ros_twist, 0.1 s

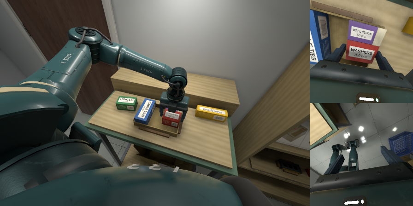R 292 -297 271, 0 0 -100, 0 -100 0, 110. L 431 173 65, 0 0 -100, 26 -97 0, 87. Base. Head 34 46. Camera 96 45 510, 58 39 -71, 56 -83 0

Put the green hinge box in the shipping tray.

right_twist: {linear: {x: 0.000, y: 0.000, z: 0.000}, angular: {x: 0.00, y: 0.00, z: 0.00}}
right_gripper: {position: 0.110}
left_twist: {linear: {x: 0.000, y: 0.000, z: 0.040}, angular: {x: 0.00, y: 0.00, z: 0.00}}
left_gripper: {position: 0.093}
cmd_vel: {linear: {x: 0.000, y: 0.000}, angular: {z: 0.00}}
head: {pan: 0.00, tilt: 0.00}
